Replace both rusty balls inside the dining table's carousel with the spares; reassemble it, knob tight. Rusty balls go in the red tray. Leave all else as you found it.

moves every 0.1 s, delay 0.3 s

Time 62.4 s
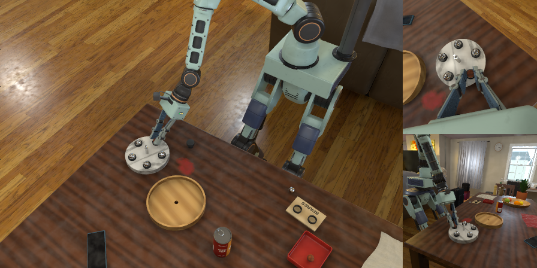C549 R450773482452583471449500586020e508637534

hold
hold
hold
hold
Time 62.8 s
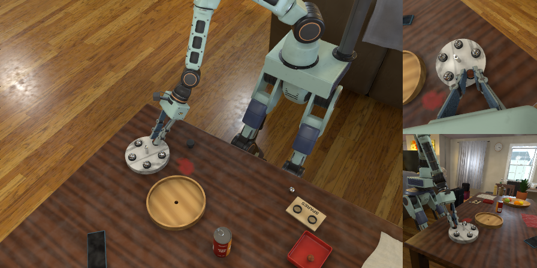C549 R450773481452583471449500586020e508637533

R500495500500499500500
R501488499
R503478497500498500500
R508471493500496500500
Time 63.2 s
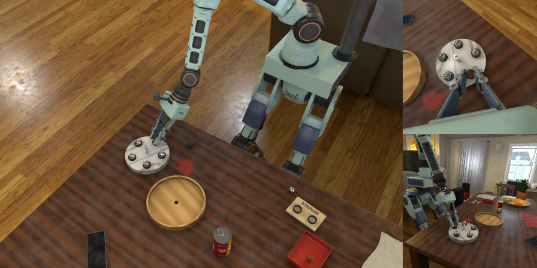C549 R450773481452583471448500586020e508637533

R520472484500492500500e520476496
R532479474500490500500
R539488468500489500500
R541494466500489500500
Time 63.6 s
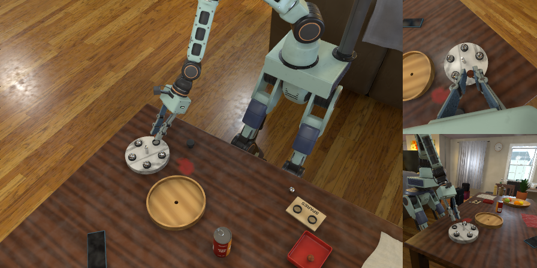C549 R453763479454583468444500583020e513630534

R542497466499489500500
R542499465499489500500
R542500465500488500500
R542501465500488500500e506498480
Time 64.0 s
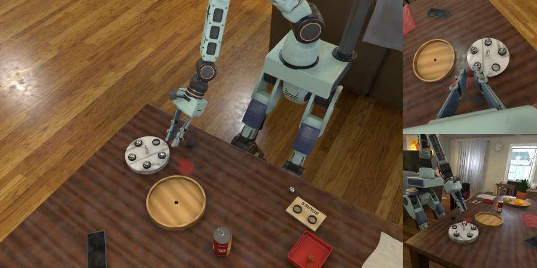C549 R470758465459583461431500573020e520623529

R543500466499489500500e507499479
R542500466499489500500
R542500466500489499500
R541500465500489499500
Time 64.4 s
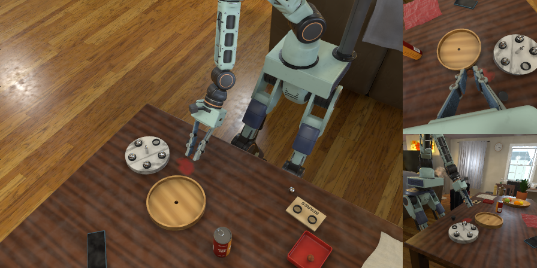C549 R488758449466582454420500560020e522622521

R542499465499489500500
R542500466499489500500
R542500467500489500500
R542500466500489500500
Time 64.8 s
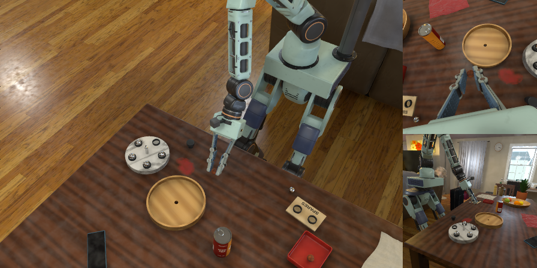C549 R506758434475582449411500545020e526622512

R542499466499489500500
R542499466499489500500
R542500467500489500500e519503474
R542500466500489500500e521504474
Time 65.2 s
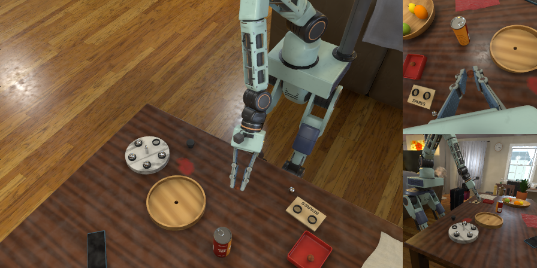C549 R525758419483582446405500530020e531623501

R541499467499490500500e519505477
R542499467499489499500
R543500467500489500500
R542501467500489500500
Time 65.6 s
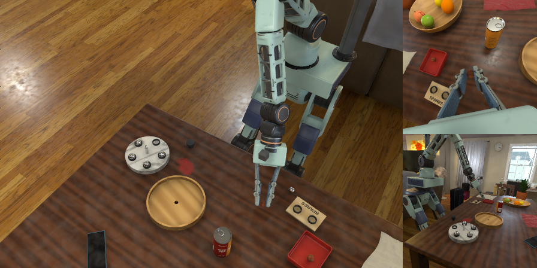C549 R543758404492582443401500514020e539625489

R541503467499489500500
R540505468499488500500
R534511473499489500500
R526515480499490500500
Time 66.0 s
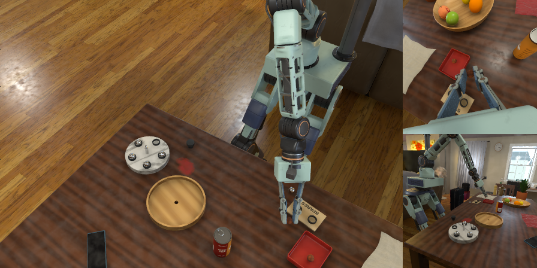C549 R561759389502582443400501497020e548628479

R514517488499493500500
R506515495500495500500
R502511499500497500500
R500507500
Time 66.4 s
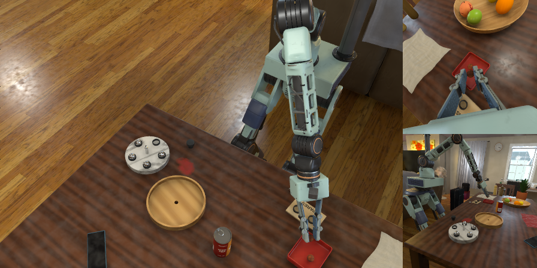C549 R574764378511582443402500481020e554636469

hold
hold
hold
R500506500500499500500
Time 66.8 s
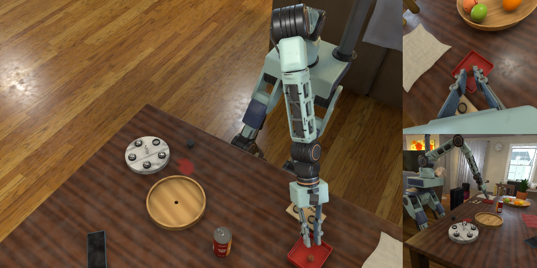C549 R575769377513581443402500478020e551641467

R501512500
R500515500
R500514500
R500512500
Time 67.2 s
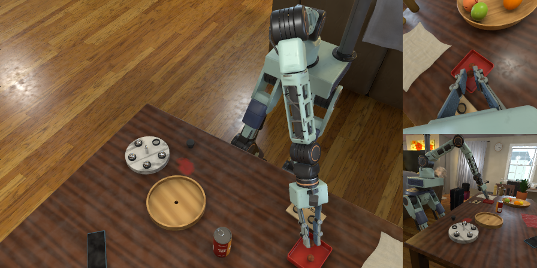C549 R575770377513582444403500477020e551642466

R500510500
R500507500
R500504500500500500510
R500502500500500500506
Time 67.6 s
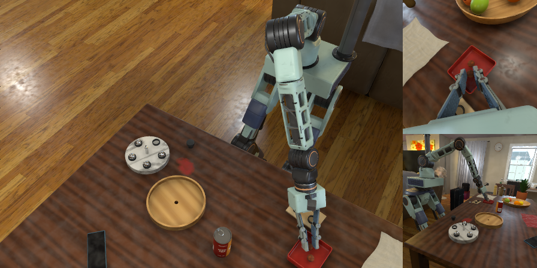C549 R575776377513582444403500477020e548647465

hold
hold
hold
hold
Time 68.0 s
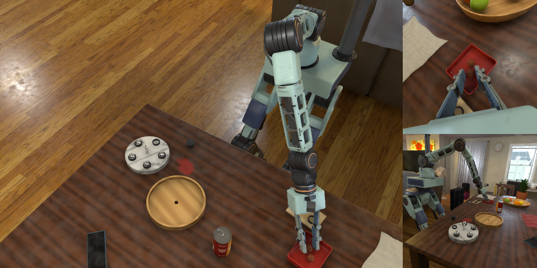C549 R575778377513581443403500477026e547649464

R500494500
R500487501500501500500
R500479504
R499473509501502500504
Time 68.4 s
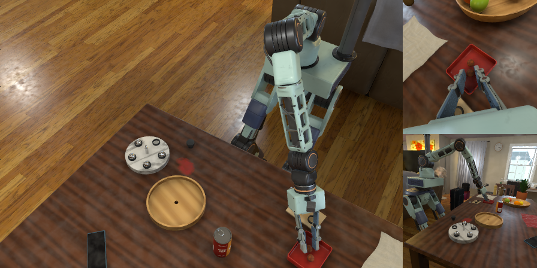C549 R575778377513581444403500477026e547649464

R498473524501503500500
R497478538502504500500e500468523
R495487547502505500500e496473524
R495494550502505500500e491480523
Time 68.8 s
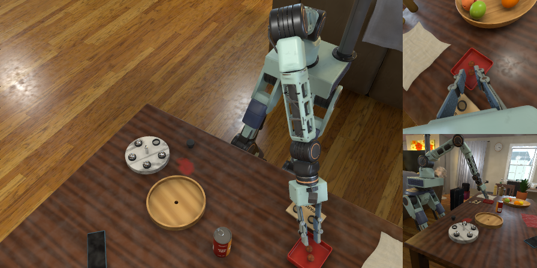C549 R575768380512582444402500479029e550641467

R495499552502504500500e488485522
R495501552502504500500
R495504551502505500500
R495508548502505500500
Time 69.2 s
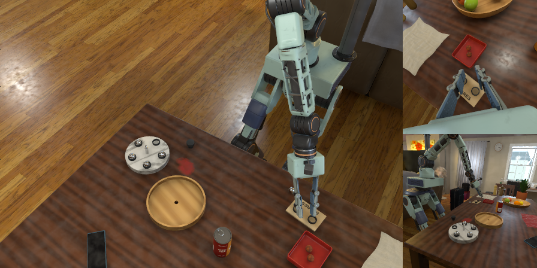C549 R573762401508583445401500486030e548629478

R495512541503504500500
R497514530502503500500
R498516519502503500500
R499516509
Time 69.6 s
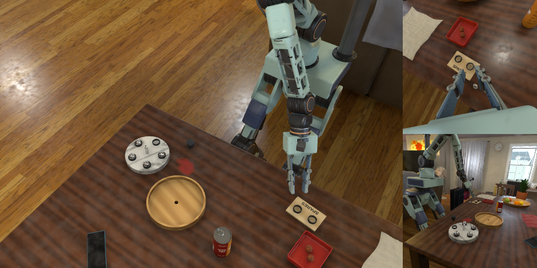C549 R572764423504584446400500494030e542626486

R500512502501501500500
R500507500
R500503500
R500501500
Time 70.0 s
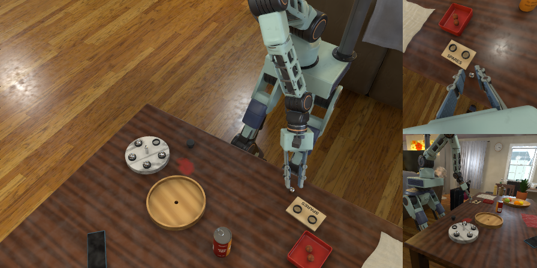C549 R571771430502585448400500497030e537631484

hold
hold
R500504500
R500508499
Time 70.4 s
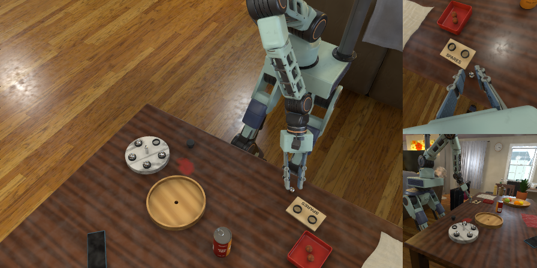C549 R571772430502586448400500497030e536633483

R500510499
R500510500
R500509501
R500507500
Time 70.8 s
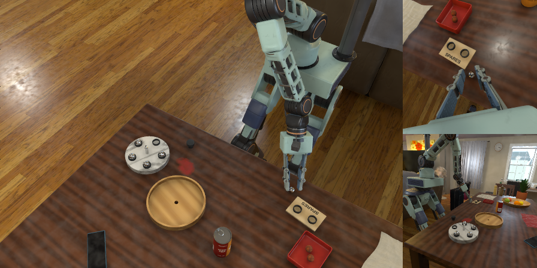C549 R571774430502586448400500497030e535635482

R500505500
R500503500
hold
hold
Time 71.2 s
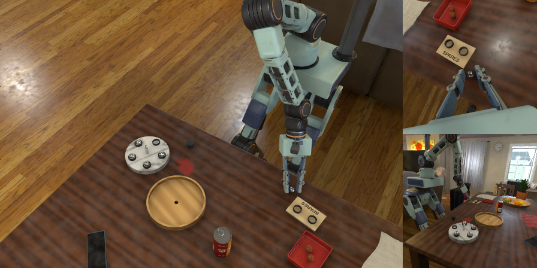C549 R571778430502586448400500497030e534639480

R500500500500501500485
hold
R501500500500500500500
hold
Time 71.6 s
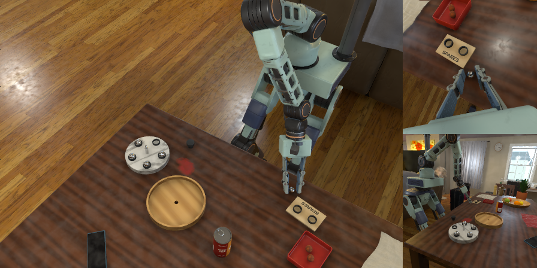C549 R571779430501586448400500498029e533640479

R500500500
R500500500500500500493
R500500500500500500504
hold
